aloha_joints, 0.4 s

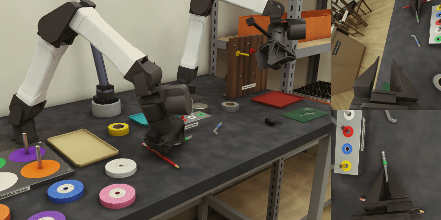R joints 33 32 97 40 63 110, 371 33 19, -10 47 -88, 96 26 3, 7. L joints -34 11 97 66 37 49, 404 341 192, 49 -63 -60, -80 -5 -60, 34. Camera 1050 -548 417, -75 58 -33, 61 79 -1
[-0.586, 0.194, 1.691, 1.154, 0.653, 0.856, 0.45, 0.568, 0.559, 1.695, 0.702, 1.106, 1.911, 0.09]

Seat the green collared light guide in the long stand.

[-0.586, 0.194, 1.691, 1.154, 0.653, 0.856, 0.45, 0.780, 0.570, 1.405, 0.861, 1.419, 1.707, 0.00]
